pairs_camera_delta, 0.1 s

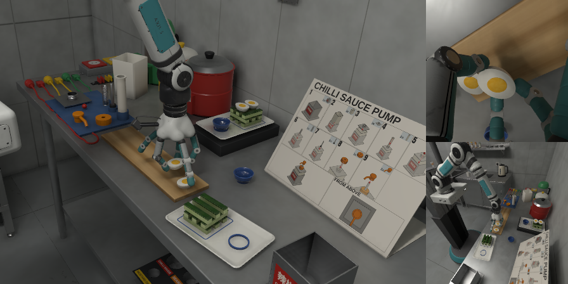R -104 56 1141, -5 87 49, 72 -31 63, 42, tips 0 -28 146, 104 -34 136, 17 23 147, -18 24 147, -105 -34 136. Camera 672, 5 -87 -48

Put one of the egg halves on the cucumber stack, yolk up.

position x=+16 y=-6 z=-39 rotation rx=-0.1 ry=-0.4 rz=-0.2 grip=-15 thumb thumb_x=+0 thumb_y=+3 thumb_z=-1 index index_x=-4 index_y=+1 index_z=+3 middle middle_x=-3 middle_y=-3 middle_z=-1 ring ring_x=+3 ring_y=-4 ring_z=-2 little little_x=+4 little_y=+2 little_z=+3
